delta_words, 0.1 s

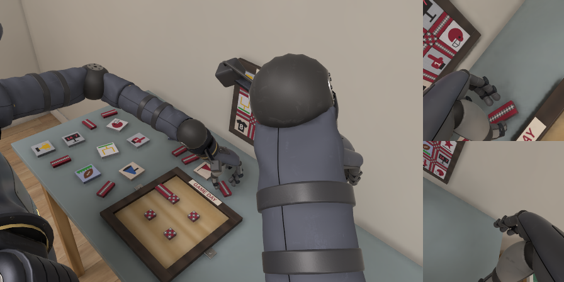R 153 343 334, 0 100 0, 78 0 62, 96, tips 15 -12 123, 21 106 124, 4 106 125, -13 107 122, -28 104 102. L 86 690 678, 0 100 0, -90 0 -43, 33, tips 15 -23 124, 24 -71 125, 6 -70 126, -10 -40 66, -21 -39 60. Camera 721, 4 62 78, 100 -7 0

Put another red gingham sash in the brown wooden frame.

R right 0t500500500 L down 13 away 1 cw 1 close 8t500497500i500505500m500506500l500500500
